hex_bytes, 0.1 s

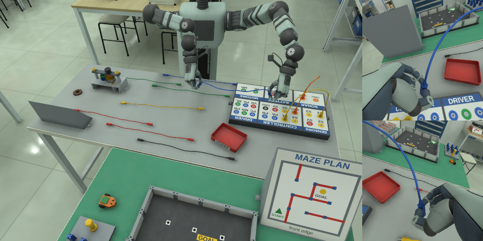R 48 727 901, 48 87 -8, -52 22 -83, 2, tips 15 29 90, 15 49 91, 5 38 53, -9 36 47. L 345 726 808, -47 87 15, -8 -22 97, 2, tips 14 -28 90, 17 -48 91, 6 -38 53, -9 -36 47. Base. Camera 925, -4 73 69, 100 5 0

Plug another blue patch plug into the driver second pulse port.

800800800800800800FFF800800800800800800800800800800800800800800800800800800FFF80080080080080080080080080080080080078D82D85F
